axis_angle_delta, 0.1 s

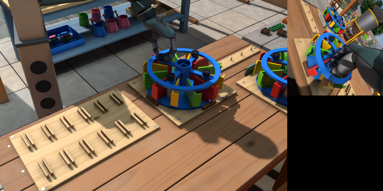R 324 -346 106, -9 -10 -99, 72 -69 1, 18, tips 13 30 124, 22 62 125, 3 64 125. Base. Camera -51 -1188 680, 26 73 -64, 94 -34 0

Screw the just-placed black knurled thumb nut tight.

position: -0.1 -0.1 0.1; rotation: 0.37 -0.39 -0.84 8.3; gripper: 0.3; thumb: 0.7 3.5 -1.6; index: -0.2 -2.3 -1.0; middle: 0.1 -1.1 -0.5
base: 0.0 0.0 0.0
